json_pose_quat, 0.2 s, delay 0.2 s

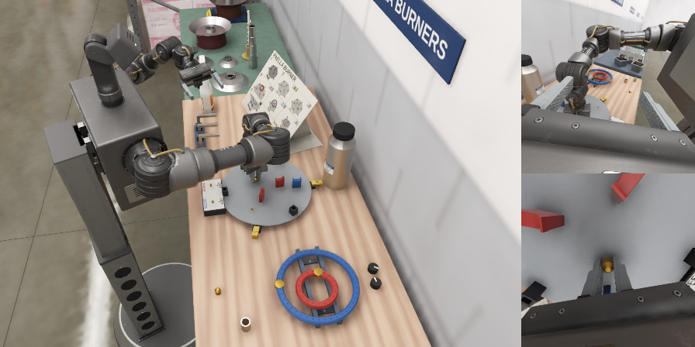R 489 -45 936, 1 0 -100, -99 -16 -1, 18. L 386 124 1301, 0 -99 -16, -100 1 -7, 110. Base. Camera -54 -1071 2138, 34 62 -71, 87 -49 -1
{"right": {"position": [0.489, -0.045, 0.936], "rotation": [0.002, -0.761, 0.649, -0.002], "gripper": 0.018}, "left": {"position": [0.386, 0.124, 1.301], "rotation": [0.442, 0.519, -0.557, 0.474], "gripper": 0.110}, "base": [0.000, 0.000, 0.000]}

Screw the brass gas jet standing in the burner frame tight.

{"right": {"position": [0.489, -0.044, 0.936], "rotation": [0.001, -0.390, 0.921, -0.003], "gripper": 0.000}, "left": {"position": [0.387, 0.124, 1.301]}}
